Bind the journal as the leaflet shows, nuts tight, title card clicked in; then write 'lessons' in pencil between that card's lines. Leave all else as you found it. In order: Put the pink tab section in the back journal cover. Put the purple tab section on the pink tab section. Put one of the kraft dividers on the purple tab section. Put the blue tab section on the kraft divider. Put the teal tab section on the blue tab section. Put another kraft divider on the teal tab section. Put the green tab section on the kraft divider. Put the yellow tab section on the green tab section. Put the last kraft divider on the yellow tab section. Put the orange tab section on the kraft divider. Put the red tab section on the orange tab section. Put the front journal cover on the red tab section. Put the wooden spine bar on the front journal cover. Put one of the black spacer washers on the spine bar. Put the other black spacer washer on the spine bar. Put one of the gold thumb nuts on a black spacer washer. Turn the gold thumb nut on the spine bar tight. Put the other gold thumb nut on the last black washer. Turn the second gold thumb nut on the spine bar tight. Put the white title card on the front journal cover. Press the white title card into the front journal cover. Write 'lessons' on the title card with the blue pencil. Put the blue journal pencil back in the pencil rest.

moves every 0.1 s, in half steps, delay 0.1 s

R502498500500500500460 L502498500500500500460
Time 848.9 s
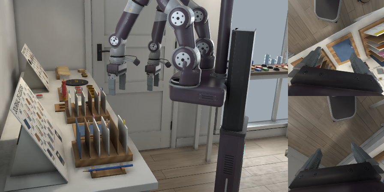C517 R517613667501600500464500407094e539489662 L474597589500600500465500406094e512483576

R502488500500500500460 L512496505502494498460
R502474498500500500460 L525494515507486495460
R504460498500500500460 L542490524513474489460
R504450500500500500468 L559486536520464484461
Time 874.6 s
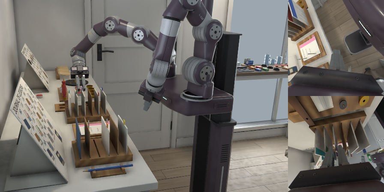C517 R422613643521571433596500529017e462528667 L506608566481585549589536473000e540494547

R508512485
R505504494500500500483
hold
hold
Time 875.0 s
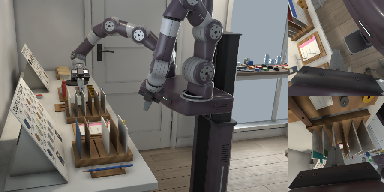C517 R423615640521571433596500529003e461529665 L507608566481585549589536473000e540494547

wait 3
R502494500
R502476498
R502454498
R505438494
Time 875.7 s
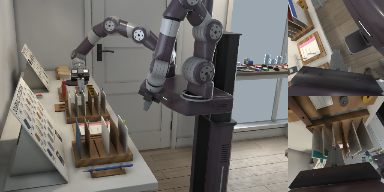C517 R423614640521571433596500529003e462527665 L506608566481585549589536473000e540494547

R505430490
R508416485
R510408477
R514402463496504496500
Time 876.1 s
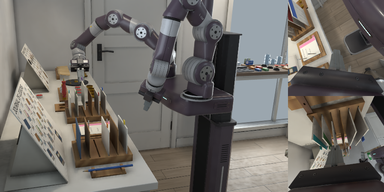C517 R424599639520571433596500529003e467518663 L507608566481585549589536473000e540494547

R520402446493510487500
R526420422486518476500
R533442399481526466500
R536466389478534460500
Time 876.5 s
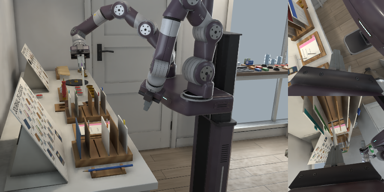C517 R427580627521567428597493522003e474508657 L507608566481585549589536473000e540494547

R536482389476538455500
R537494399474538455500
R538502409474538455500
R542510422477540453500
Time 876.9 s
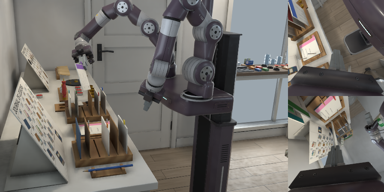C517 R433576604517547414594465500003e477505650 L507608565481585549589536473000e540494547

R545518436477538453500
R549524451476538455500
R554528465476538455500
R556534480476538455500
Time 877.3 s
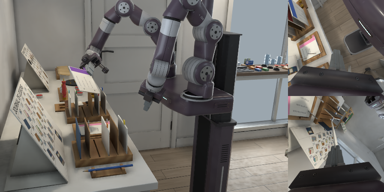C517 R442579589503527404574435484003e478506646 L507608565481585549589536473000e540494547

R560540488476538455500
R562544498478538456500
R564550507478538456500
R559556510478534458500
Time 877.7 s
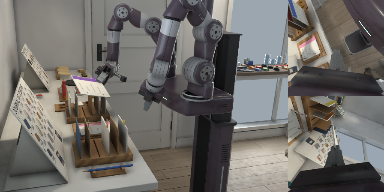C517 R454588586481512403543412481003e475512643 L507608565481585549589536473000e540494547

R553558510480532460500
R541556510483528466500
R527554511487522474500
R513552511490514483500
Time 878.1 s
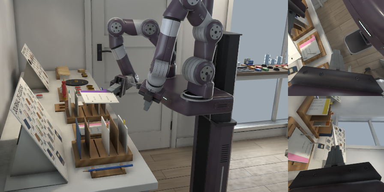C517 R465600588460506409512401488003e467531639 L507608565481585549589536473000e540494547

R503548510495510489500
R493548509
R485550510500502498500
R481546510
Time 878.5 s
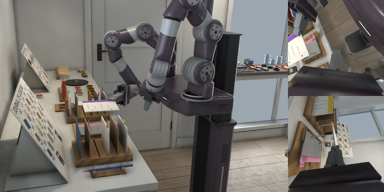C517 R466611590453505412503400493003e464546637 L507608565481585549589536473000e540494547

R485538509
R491522505
hold
hold
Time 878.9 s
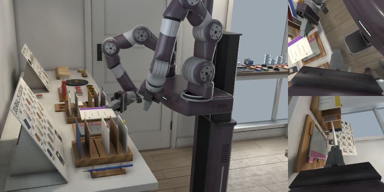C517 R463619591453505412502400493003e462553641 L506608565481585549589536473000e540494547

hold
hold
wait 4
R500500502
hold
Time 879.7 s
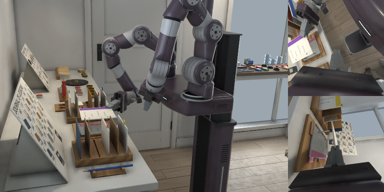C517 R463619591453506412502400492003e462553641 L507608565481585549589536473000e540494547

hold
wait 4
R502498500498500500500
R500500498496500498500
R498504498
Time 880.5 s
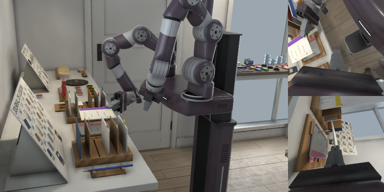C517 R463619592453505412502400493003e462554641 L507608565481585549589536473000e540494547

R500506500
R502508500
R502508500500500498500
R502508500
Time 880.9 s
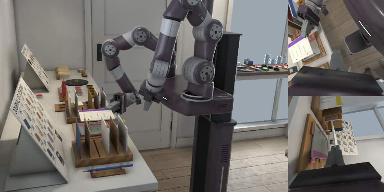C517 R462621591453505412501400494003e461555641 L507608565481585549589536473000e540494547

R502510500
R502508500
hold
hold
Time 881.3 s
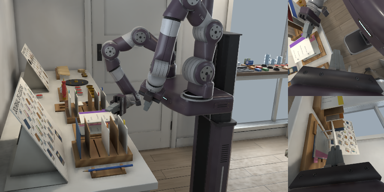C517 R462623591453505412500400494003e461557641 L507608565481585549589536473000e540494547

hold
R502504500504500502500
R502512500508500505500
R502522500510500505500
R502532500516500504500
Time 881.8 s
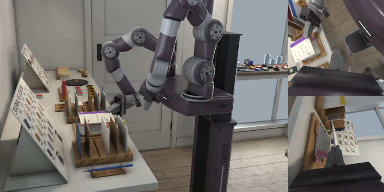C517 R462625591453507412502400491003e461558641 L507608565481585549589536473000e540494547

R502530498516500504500
R504526498514500503514
R504516500
hold
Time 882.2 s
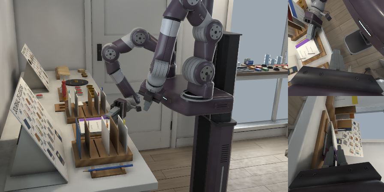C517 R463631591453514413505402481017e461560639 L507608565481585549589536473000e540494547

hold
R500498500
hold
R502498502
R512498519502496500500
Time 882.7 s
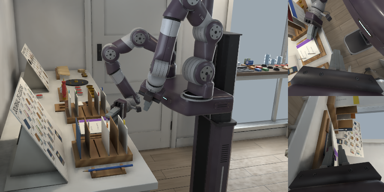C517 R462631591453515413504402481017e461561639 L507608565481585549589536473000e540494547

R520496536502492500500
R527488547502488502500
R527478547503486506500
R522454542508480517500
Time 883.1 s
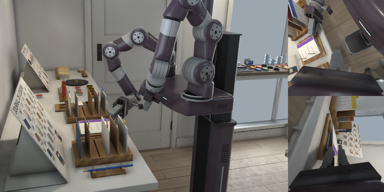C517 R467630599458516411507402480017e462560652 L507608565481585549589536473000e540494547

R516428538511472529500
R512406537516466538500
R508396541520462542500
R499402544520460544500
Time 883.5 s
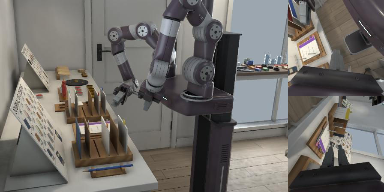C517 R469614607472518406532409473017e468541668 L507608566481585549589536473000e540494547

R491414551519458546500
R476432558519458546500
R463448565520458544500
R449466569522456544500
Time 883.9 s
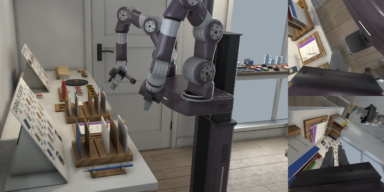C517 R466598620493528404567430475017e480515670 L507608566481585549589536473000e540494547

R438480574522456544500
R430490577522456544500
R425500579520458542500
R420508576522458544500
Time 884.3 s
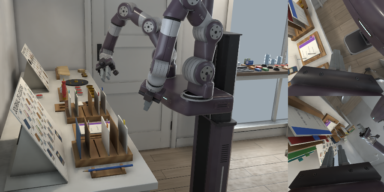C517 R453594636511544411591459491017e481510671 L507608566481585549589536473000e540494547

R420516570522458544500
R422530552522458542500
R428544535520462540500
R444548514517470534500
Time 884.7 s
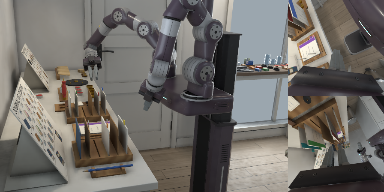C517 R436599650521562424598487517017e473517672 L507608566481585549589536473000e540494547

R460542502513478526500
R480524496
R494508497503498506500
hold
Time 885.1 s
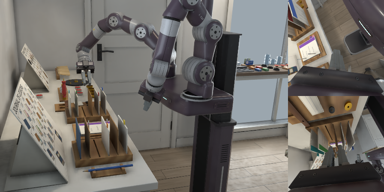C517 R429607651521570432596499529017e467523671 L506608566481585549589536473000e540494547

hold
R502498498500500500500
hold
R502500496
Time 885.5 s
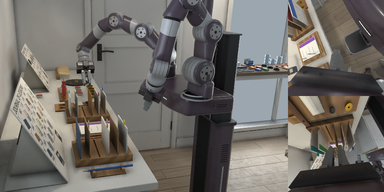C517 R428607651520571432596500529017e467523671 L507608566481585549589536473000e540494547

R505508490
R510516481
R513524473
R511528471
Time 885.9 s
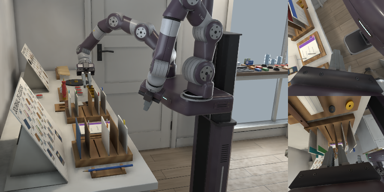C517 R429609649521571432596500529017e467523670 L506608566481585549589536473000e540494547

R511528473
R510522477
R507510487
R505500494500500500483
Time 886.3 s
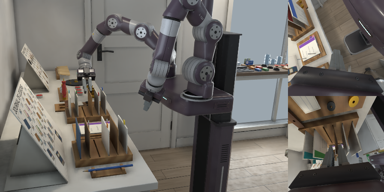C517 R431615643521571432596500529017e466525667 L506608566481585549589536473000e540494547

hold
R502498500
hold
hold
hold
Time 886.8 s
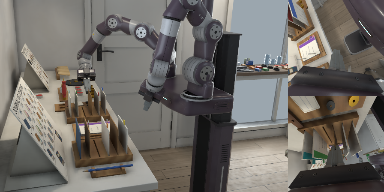C517 R431615643521571432596500529002e465525667 L507608566481585549589536473000e540494547

R502494500
R502478500
R502456498
R505438494
R505428490
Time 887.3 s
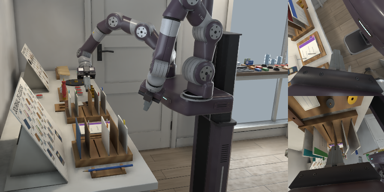C517 R431611643521571433596499529002e467522667 L506608566481585549589536473000e540494547

R508416485
R510408477
R516402463497504494500
R520402446493508487500
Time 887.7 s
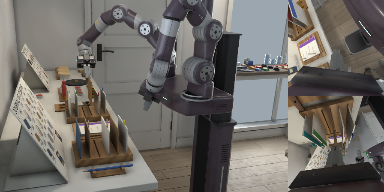C517 R432594640520571433596500529002e473512663 L506608566481585549589536473000e540494547

R528420421488518479500
R534444401481526468500
R536464389478534460500
R536480387476536455500
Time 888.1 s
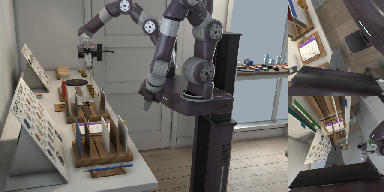C517 R437578624521563425598487517002e481503656 L507608566481585549589536473000e540494547

R537494395474538455500
R536504405474538455500
R537510419476538455500
R539516432477538453500
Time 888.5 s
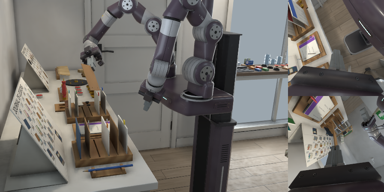C517 R443576601515542410591458495002e483502650 L507608565481585549589536473000e540494547

R542524448477540453500
R542530460476540455500
R543534474476540455500
R544540484476538455500
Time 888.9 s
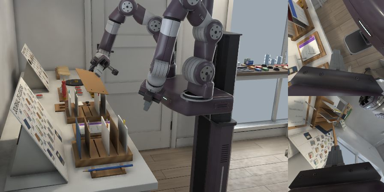C517 R451581589498523403568429482002e482505646 L507608565481585549589536473000e540494547

R545546495476538455500
R546550503476538455500
R541554508478536458500
R537558508480534460500
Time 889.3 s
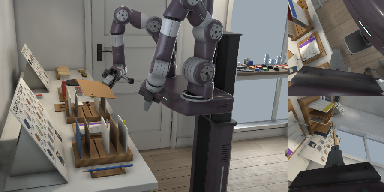C517 R461590587475509404536408482002e475516643 L507608565481585549589536473000e540494547

R529558509483528466500e459596470
R519554510487522472500
R507554509490516481500
R497552510495510489500
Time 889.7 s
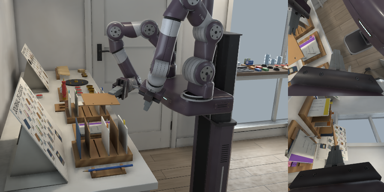C517 R467602588457505410508401491002e467536638 L507608565481585549589536473000e541494548

R489550511499506494500
R485546510
R483542508
R485538509
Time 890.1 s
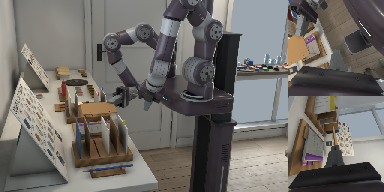C517 R465614590453505412502400493002e463548639 L507608565481585549589536473000e541494547

R491522505
hold
hold
R502498500
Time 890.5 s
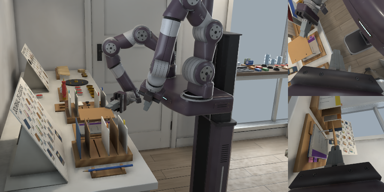C517 R462619591453506412502400493002e462553641 L507608565481585549589536473000e540494547

hold
hold
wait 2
R502500500498500500500
R504502502
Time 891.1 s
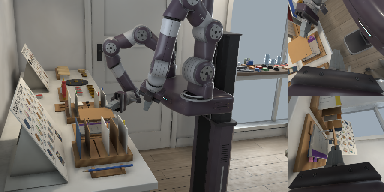C517 R462619591453506412502400493002e462553641 L507608565481585549589536473000e540494547

R504504504498500498500
R502506502
R502508500
R502508500
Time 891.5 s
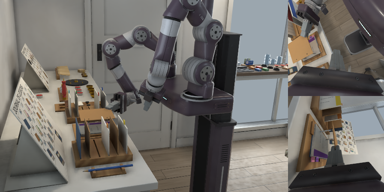C517 R462620592453505412500400494002e462555642 L507608565481585549589536473000e540494547

R502508500
R502510500
R502508500
hold
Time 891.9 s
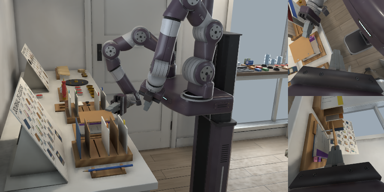C517 R463623592453505412501400494002e462557641 L507608565481585549589536473000e540494547

hold
hold
R502504500504500502500
R502512500508500503500
R502520498510500503500
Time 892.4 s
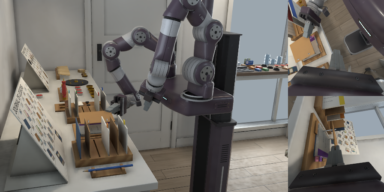C517 R463624592453506412502400492002e462558641 L507608565481585549589536473000e540494547

R502528498516500504500
R502536498522500504500
R502528498518498504515
hold
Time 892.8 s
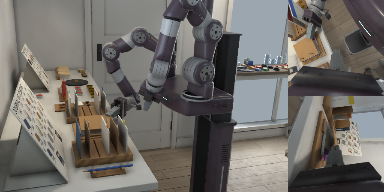C517 R463629592452513413505402483002e462559640 L507608565481585549589536473000e540494548

R502502500
R502500500
hold
R502498500
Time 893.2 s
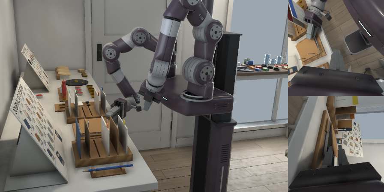C517 R463631591453514413505402481017e462560640 L507608565481585549589536473000e540494547

R504498502
R512498517500498500500
R521496534502494500500
R525490547502488502500
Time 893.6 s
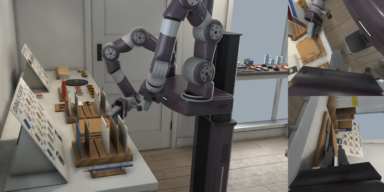C517 R464631594454515413505402481017e462560642 L507608565481585549589536473000e540494547

R527478549503484508500
R520454544508480519500
R512428539513472530500
R510408537518466536500
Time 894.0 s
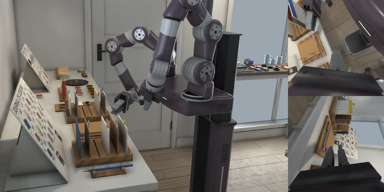C517 R469624604463515408517404478017e464554663 L507608566481585549589536473000e540494547

R508398539520462542500
R501404544520460544500
R494416554521458546500
R487434563519458546500
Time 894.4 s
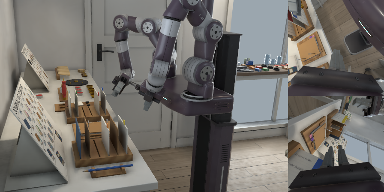C517 R469604613483522404551419472017e475525671 L507608565481585549589536473000e540494547

R479450568520458544500
R470466575520456544500
R463480583522456544500
R457492586522458542500
